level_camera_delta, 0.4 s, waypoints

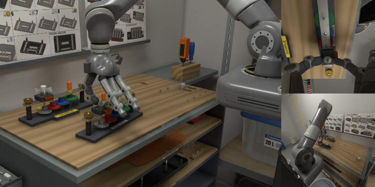R -115 386 1018, 2 100 -2, 78 -3 -63, 32, tips 0 -29 158, 30 124 158, 0 26 160, -30 122 160. Base. Camera 1375, 1 32 95, 100 -4 0

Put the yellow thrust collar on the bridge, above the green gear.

R465454522500500500499t500500500i500500500m500500500r500504496 B500500500
